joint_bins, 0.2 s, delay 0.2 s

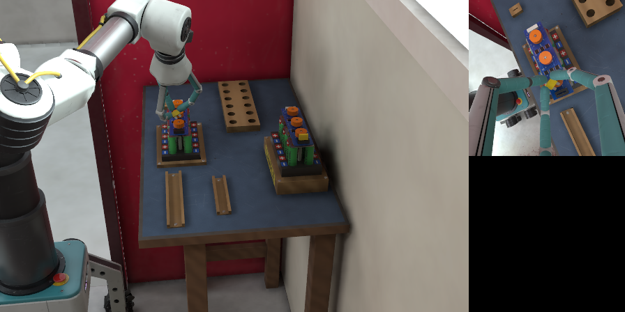R joints 38 53 -59 129 70 -71 123, 422 -77 126, 0 47 -88, 52 -76 -40, 11, tips 0 -6 197, 14 4 198, -14 4 198. Torso joints 455. Camera 410 -1320 804, 10 83 -55, 99 -12 -1

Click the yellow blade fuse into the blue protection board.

142 109 112 124 119 98 132 0 128 128 128 128 128 128 128 128 128 128
